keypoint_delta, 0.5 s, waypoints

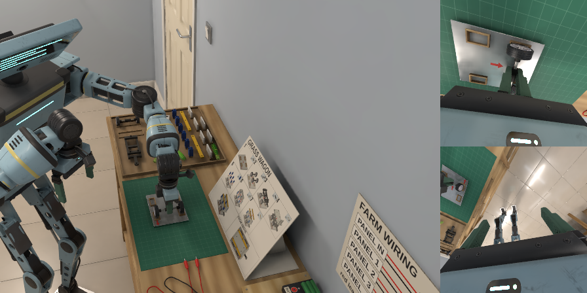R -371 890 999, 0 100 0, -42 0 -91, 110. L -132 1184 1220, 0 100 0, 30 0 -95, 10. Base. Camera 1220, 3 59 81, 100 -5 0

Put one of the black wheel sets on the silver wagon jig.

R500500500499500499499500499 L500502501497500508503500488 B500500500
